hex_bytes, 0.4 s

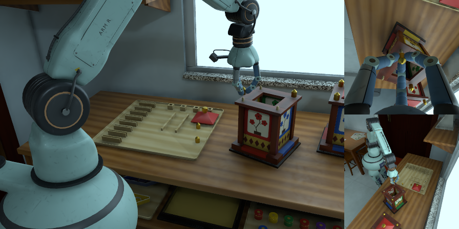R 205 427 1006, 6 100 4, 64 -7 77, 11, tips 0 -13 146, 13 7 146, -11 6 146. Base. Camera 660, -3 45 89, 100 6 0

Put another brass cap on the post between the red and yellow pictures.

7E680086D7F17E9800FFF800800800800800800800800800800800800
